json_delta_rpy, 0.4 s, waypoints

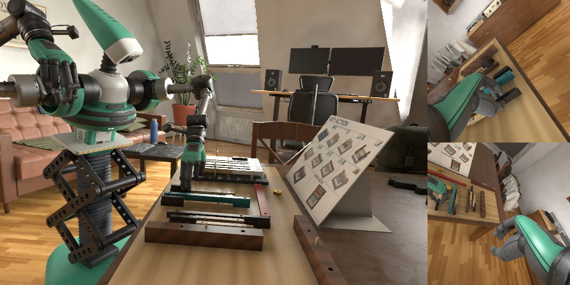R 421 -383 303, 1 0 -100, 100 -1 1, 21, tips 15 29 125, 24 65 126, 7 65 126, -10 40 66, -21 39 60. L 574 -88 41, 3 -5 -100, -52 85 -6, 6, tips 15 -37 124, 23 -58 126, 6 -58 125, -10 -40 62, -21 -39 56. Base. Camera 1084 -758 352, -52 83 -20, 84 54 5

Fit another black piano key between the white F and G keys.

{"right": {"position": {"x": -0.2, "y": 0.1, "z": 0.4}, "thumb": {"thumb_x": 0.1, "thumb_y": 0.1, "thumb_z": 0.0}, "index": {"index_x": -0.1, "index_y": 0.4, "index_z": -0.1}, "ring": {"ring_x": 0.0, "ring_y": 0.1, "ring_z": -0.7}, "little": {"little_x": -0.6, "little_y": 0.1, "little_z": -0.4}}, "left": {"position": {"x": 1.0, "y": 6.7, "z": 75.0}, "rotation": {"roll": 0.4, "pitch": -0.1, "yaw": 4.1}, "grip": 0.00, "thumb": {"thumb_x": 2.0, "thumb_y": -16.8, "thumb_z": -6.2}, "index": {"index_x": -1.6, "index_y": 8.9, "index_z": -2.9}, "middle": {"middle_x": -0.3, "middle_y": 8.8, "middle_z": -4.0}, "ring": {"ring_x": 0.1, "ring_y": -0.9, "ring_z": -4.7}, "little": {"little_x": 0.1, "little_y": -0.1, "little_z": -3.3}}, "base": {"forward": 0.0, "left": 0.2, "turn_left": 0.0}}
